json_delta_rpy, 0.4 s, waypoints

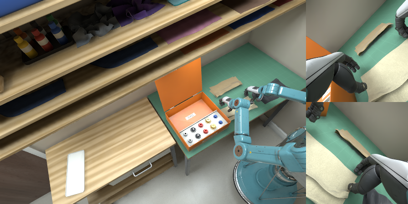R 501 -100 23, -4 0 -100, 100 -7 -4, 38, tips 15 20 124, 21 73 126, 4 74 126. L 513 111 57, -1 0 -100, -100 5 1, 47, tips 15 -16 124, 21 -77 125, 4 -78 125. Base. Camera 115 719 1178, 54 -14 -83, -47 -87 -16

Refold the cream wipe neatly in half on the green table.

{"right": {"position": {"x": -0.7, "y": 0.7, "z": -8.4}, "thumb": {"thumb_x": 0.1, "thumb_y": -0.5, "thumb_z": 0.1}, "index": {"index_x": 0.0, "index_y": 0.2, "index_z": 0.0}, "middle": {"middle_x": 0.0, "middle_y": -0.7, "middle_z": -0.5}}, "left": {"thumb": {"thumb_x": 0.1, "thumb_y": 0.5, "thumb_z": 0.0}, "index": {"index_x": 0.0, "index_y": 0.7, "index_z": 0.0}, "middle": {"middle_x": 0.0, "middle_y": 0.3, "middle_z": 0.0}}, "base": {"forward": 0.0, "left": -0.2, "turn_left": 0.0}}
